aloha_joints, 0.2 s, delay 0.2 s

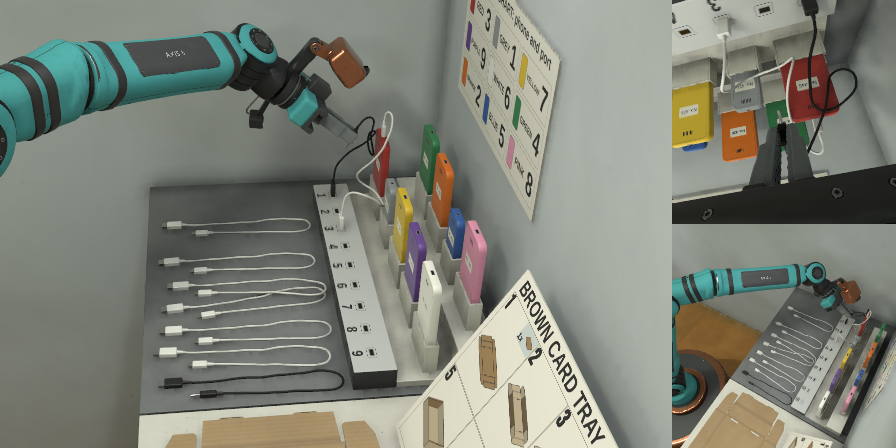R joints -14 16 89 -50 49 74, 927 85 197, 63 -44 -64, 57 82 0, 8. Base. Camera -72 -940 976, 57 60 -56, 74 -67 3
[-0.247, 0.272, 1.559, -0.875, 0.857, 1.294, 0.07, 0.000, 0.000, 0.000]

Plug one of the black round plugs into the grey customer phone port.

[-0.222, 0.266, 1.695, -1.436, 0.764, 1.761, 0.00, 0.000, 0.000, 0.000]
